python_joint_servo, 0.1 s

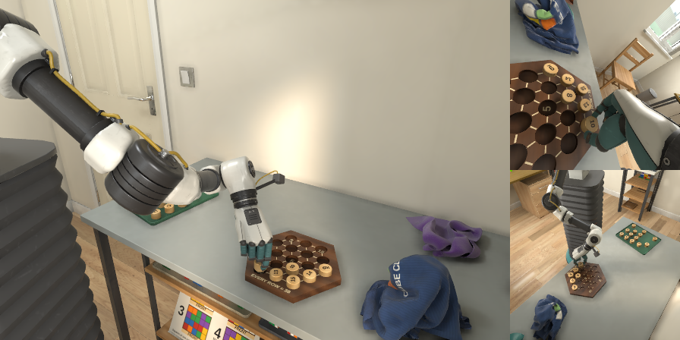R joints -21 51 89 32 -100 150, 164 -597 828, 0 0 -100, -85 -52 0, 17, tips 15 23 124, 15 66 125, 7 45 65, -10 42 58, -21 41 53. Torso joints 448. Base. Camera -492 -715 1359, 90 18 -40, 19 -98 -1
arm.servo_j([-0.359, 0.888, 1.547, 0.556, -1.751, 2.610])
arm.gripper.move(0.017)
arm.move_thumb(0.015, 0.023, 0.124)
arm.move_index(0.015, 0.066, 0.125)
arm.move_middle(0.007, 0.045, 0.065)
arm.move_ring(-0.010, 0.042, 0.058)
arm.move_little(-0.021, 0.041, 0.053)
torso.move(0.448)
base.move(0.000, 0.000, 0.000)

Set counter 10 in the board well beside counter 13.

arm.servo_j([-0.355, 0.882, 1.544, 0.549, -1.751, 2.608])
arm.gripper.move(0.002)
arm.move_thumb(0.016, 0.030, 0.123)
arm.move_index(0.016, 0.059, 0.124)
arm.move_ring(-0.011, 0.043, 0.057)
